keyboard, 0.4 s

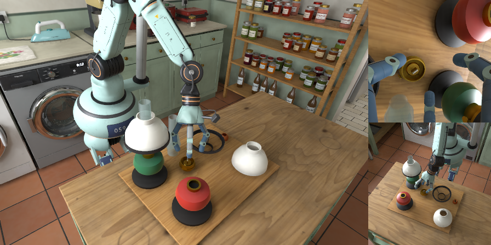R 37 518 576, 1 90 -45, -89 -20 -41, 76, tips 0 -46 147, 40 23 147, -40 23 147. Base. Camera 633, 2 58 82, 100 -4 0

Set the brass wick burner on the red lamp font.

> a4 f13
